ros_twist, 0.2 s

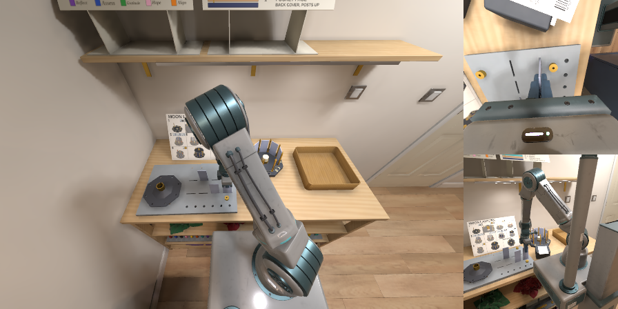R 414 168 103, 0 0 -100, -100 -2 0, 2. Base. Head -1 49. Camera 3 150 811, 66 -1 -75, -1 -100 0

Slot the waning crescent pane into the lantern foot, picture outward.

twist: {linear: {x: 0.020, y: -0.025, z: 0.197}, angular: {x: -0.01, y: -0.01, z: 0.31}}
gripper: {position: 0.000}
cmd_vel: {linear: {x: 0.000, y: 0.000}, angular: {z: 0.00}}
head: {pan: 0.00, tilt: 0.00}
